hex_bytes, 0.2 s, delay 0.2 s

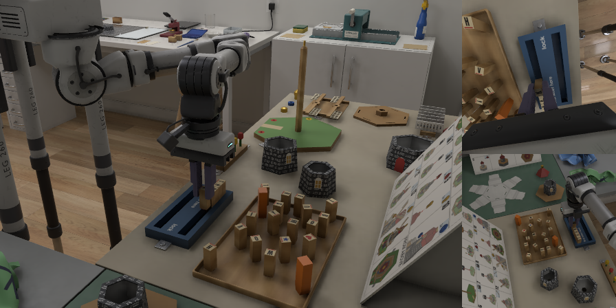R -51 430 732, 0 100 0, -90 1 43, 15. Camera 495, 0 43 90, 100 0 0

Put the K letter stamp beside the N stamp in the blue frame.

7F7802865800800800FFF
